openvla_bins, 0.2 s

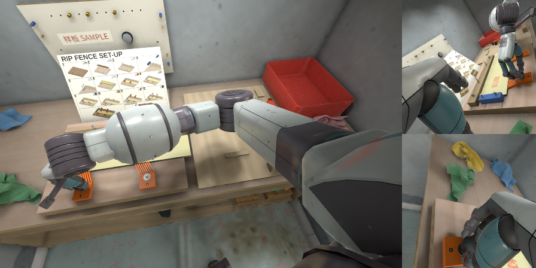R -408 169 582, 0 60 80, -95 -25 19, 21, tips 17 38 152, 34 78 154, 9 80 154. L -710 94 443, 26 37 89, -71 70 -9, 119, tips 21 14 152, 30 -130 154, 6 -130 154. Base. Head -27 54. Camera 654, 0 -59 -81

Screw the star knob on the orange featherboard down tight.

128 129 128 127 162 176 12 128 128 128 128 129 128 128 128 128 128 128 128 128 128 128 255 128 128 128 128 128 128 128 128 128 128 128 128 128 128
